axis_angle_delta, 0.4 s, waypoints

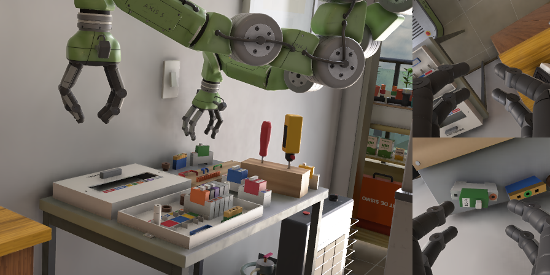R 675 -198 947, 18 -5 -98, 26 97 0, 64, tips 18 -40 147, 18 40 147, -18 40 147, -18 -40 147. L 377 553 1129, 0 -1 -100, 53 85 0, 29, tips 18 23 146, 18 -22 146, -18 -22 146, -18 22 146. Base. Camera -369 1241 1313, 57 -80 -21, -80 -59 8

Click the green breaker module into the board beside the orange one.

right position: 1.2 -1.5 -0.5; rotation: -0.10 -0.23 -0.97 4.5; gripper: 6.4; thumb: 0.0 0.0 0.0; index: 0.0 0.0 0.0; middle: 0.0 0.0 0.0; ring: 0.0 0.1 0.0
left position: 0.0 0.0 0.0; gripper: 2.9; thumb: 0.0 0.0 0.0; index: 0.0 0.0 0.0; middle: 0.0 0.0 0.0; ring: 0.0 0.1 0.0
base: 0.0 0.0 0.0
